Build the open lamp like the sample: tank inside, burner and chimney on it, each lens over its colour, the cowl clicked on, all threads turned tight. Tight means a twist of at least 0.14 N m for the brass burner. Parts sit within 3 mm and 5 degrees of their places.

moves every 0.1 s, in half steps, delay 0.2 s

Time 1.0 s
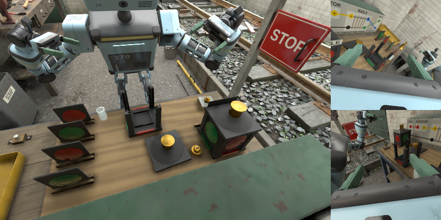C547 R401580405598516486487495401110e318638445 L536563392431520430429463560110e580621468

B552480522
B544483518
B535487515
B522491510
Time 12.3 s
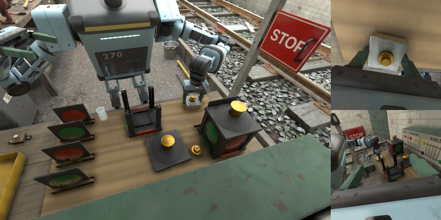C547 R406560368599516496497495400110e322618395 L538640391500600499401500486075e581592454

L500500500500500500490
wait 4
L500482500
L500460500
L500434500
L500416500
L500404500e503464478
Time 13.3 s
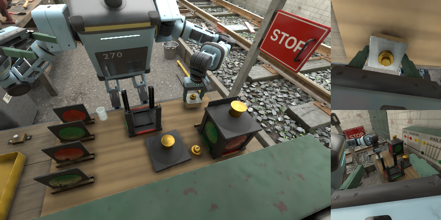C547 R406560368599516496497495400110e322618395 L538635391500600499401500486075e582591454

L500398500e504444476
L498394499e507426481
L496398499e502418482
L478408490e496424469
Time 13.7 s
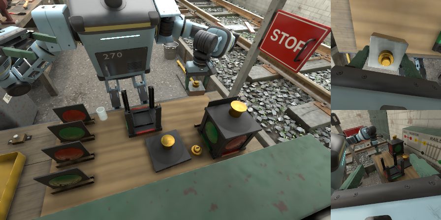C547 R406560368599516496497495400110e322618394 L538617391500600499401500486075e583583450

L455426478500498500500e487430451
L428456464502496501500e477434433
L411484456500494500500e465452418
L404498454500494500500
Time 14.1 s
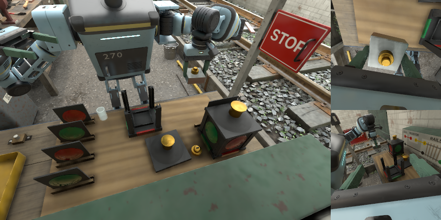C547 R406560368599516496497495400110e322618394 L531596387500600500401500485075e582566443

L406502454499494502500
L406500454499494502500
L406498454500494500500
L406498454500494500500
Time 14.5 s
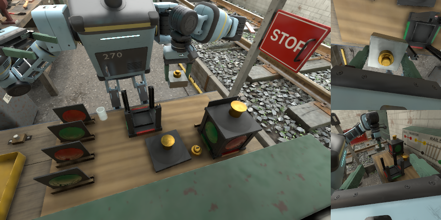C547 R406560368599516496497495400110e322618394 L511596377500600500402500480075e573559424

L406498454499494502500
L406500454499494502500
L410506456498494499500e421486441
L424530463498494499500
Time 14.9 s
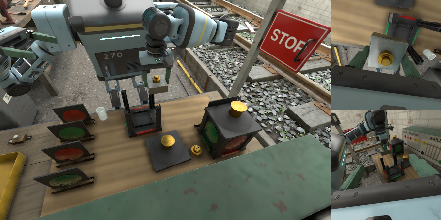C547 R406560368599516496497495400110e322618394 L490595367500600500403500475075e558557407

L443560474499496502500
L471586486499498502500
L493598495
L502596501
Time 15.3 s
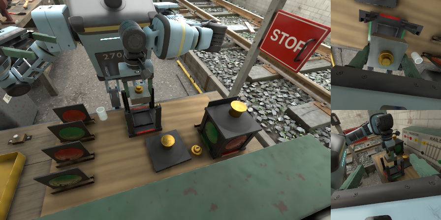C547 R406560368599516496497495400110e322618394 L475605360500600500404500472075e544558396

L502586501
L502570501
L500550500
L500524500
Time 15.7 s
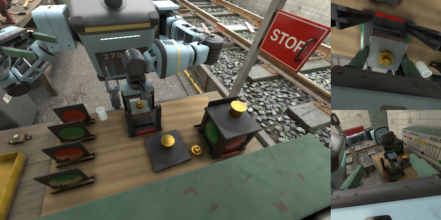C547 R406560368599516496497495400110e322618394 L475623360500600500404500472075e544569395

hold
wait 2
L502500501
L504504499
L504510499500498500500
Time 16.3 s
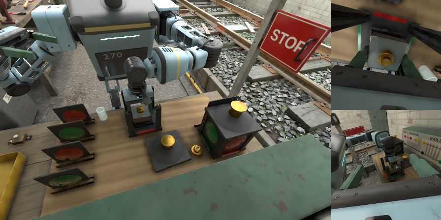C547 R406560368599516496497495400110e322618394 L475629360500600500404500472075e544573395

L506510500
L504510499
L502510501
L500510500
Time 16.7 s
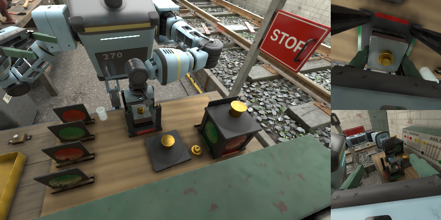C547 R406560368599516496497495400110e322618394 L476631360500600500404500471075e545574396

L500510500
L500510500
L500510500
L500510500
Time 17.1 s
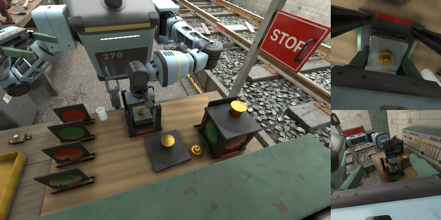C547 R406560368599516496497495400110e322618394 L476633360500600500404500471075e545575396

hold
hold
L500502500500500500512
hold
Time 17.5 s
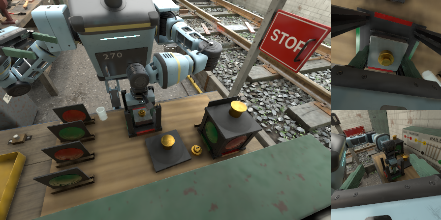C547 R406560368599516496497495400110e322618394 L476636360500600499404500471075e545577396

hold
hold
hold
hold
